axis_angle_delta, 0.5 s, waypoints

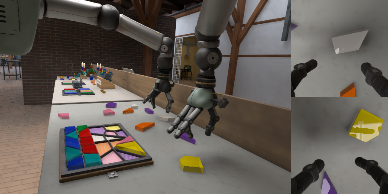R 563 -203 82, 0 0 -100, -99 15 0, 51, tips 0 -35 145, 23 102 129, 0 34 146, -23 99 132. L 676 150 68, -1 3 -100, 20 -98 -3, 74, tips 0 46 145, 23 -102 130, 0 -45 146, -23 -101 131. Base. Camera 102 -578 298, 54 82 -19, 84 -54 5

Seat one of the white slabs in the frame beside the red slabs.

right position: -0.3 0.0 0.2; rotation: 0.18 -0.97 0.16 0.2; gripper: 5.2; thumb: 0.0 0.0 0.0; index: 0.0 0.0 0.0; middle: 0.0 0.0 0.0; ring: 0.0 0.4 -0.4
left position: -0.2 -0.1 0.2; rotation: 0.53 -0.76 -0.39 0.1; gripper: 7.4; thumb: 0.0 0.0 0.0; index: 0.0 0.1 0.1; middle: 0.0 -0.1 0.0; ring: 0.0 -0.2 -0.2
base: 3.3 -1.0 0.0
